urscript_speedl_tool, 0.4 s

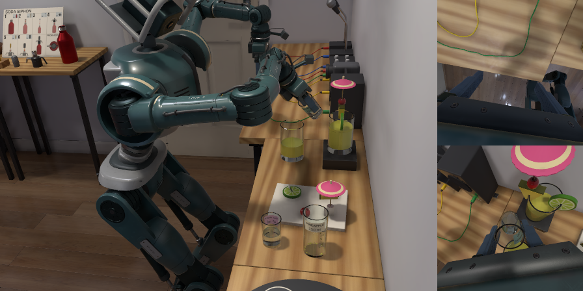R 234 573 1243, 55 80 23, 39 -1 -92, 49. L 114 560 1531, 0 100 0, -24 0 -97, 110. Base. Camera 742, -4 49 87, 100 8 0

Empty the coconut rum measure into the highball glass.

speedl(in_tool([-0.034, -0.001, -0.017, 0.01, 0.93, 0.00]), a=5) # right
rq_move(164) # right
speedl(in_tool([0.000, 0.000, 0.000, 0.00, 0.00, 0.00]), a=5) # left
rq_move(0) # left
set_base([0.000, 0.000, 0.000])
